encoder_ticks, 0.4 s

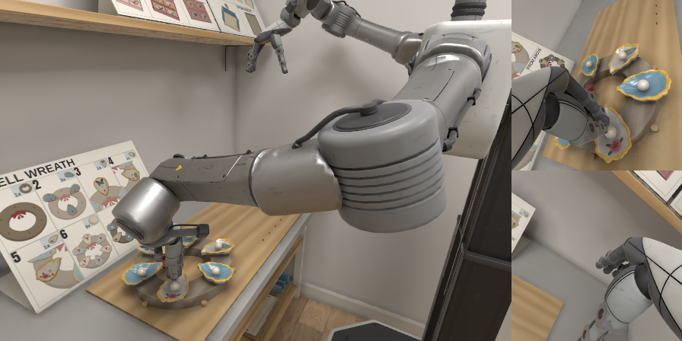R joints 103 42 -64 101 -106 95 -101, 563 16 1311, 0 0 -100, 100 0 0, 104, tips 9 -10 133, 25 112 135, 7 113 135, -11 113 131. L joints 6 79 -24 96 108 -48 -56, 495 538 908, 0 0 -100, -61 79 0, 0, tips 18 -46 134, 26 -55 135, 6 -52 134, -11 -44 67. Torso joints 844. Base. Camera 101 905 1336, 45 -82 -35, -87 -49 3
3218,2527,1316,3197,845,3125,901,104,9,-10,133,25,112,135,7,113,135,-11,113,131,2118,2944,1775,3136,3272,1501,1410,0,18,-46,134,26,-55,135,6,-52,134,-11,-44,67,844,0,0,2048

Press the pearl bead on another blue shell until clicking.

3218,2528,1316,3199,845,3125,902,104,9,-10,133,25,112,135,7,113,135,-11,113,131,2086,2966,1769,3214,3239,1550,1469,0,18,-47,133,25,-53,134,6,-53,134,-11,-45,64,844,0,0,2048
